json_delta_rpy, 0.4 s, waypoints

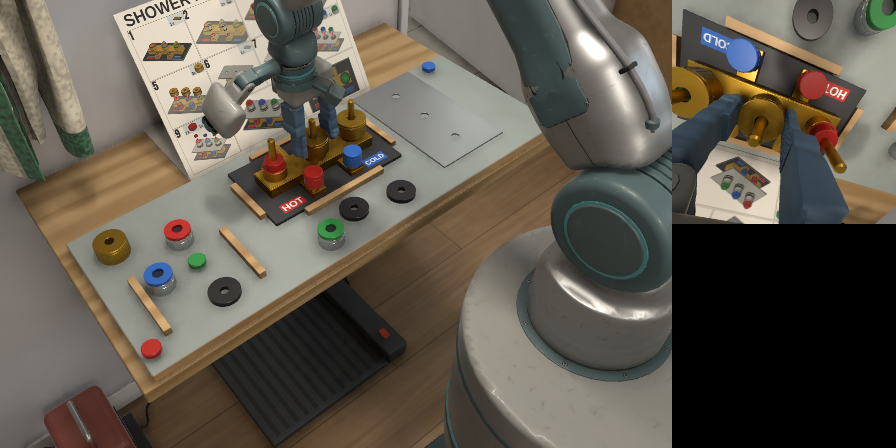R 569 55 79, -1 0 -100, -11 99 1, 51. Camera -152 469 773, 57 -38 -73, -58 -81 -4

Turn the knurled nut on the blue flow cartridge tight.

{"arm": {"position": {"x": 23.8, "y": -8.3, "z": 0.5}, "rotation": {"roll": 0.0, "pitch": -0.8, "yaw": -56.7}, "grip": 0.44}}
